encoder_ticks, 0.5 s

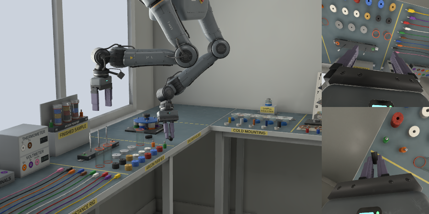R joints -28 10 -33 87 -27 -57 108, 53 -19 42, -23 30 -93, 78 63 0, 16. L joints -34 -8 16 130 29 -95 -46, 200 350 247, 0 0 -100, 0 100 0, 94. Torso joints 708. Base. Camera -930 2206 662, 41 -89 -19, -91 -42 -1
1724,2165,1672,3039,1736,1405,3279,16,1657,1959,2227,3524,2378,963,1522,94,708,0,0,2048

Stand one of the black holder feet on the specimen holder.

1931,2369,1326,3190,1912,1251,3165,10,1657,1960,2226,3525,2378,963,1523,94,708,0,0,2048
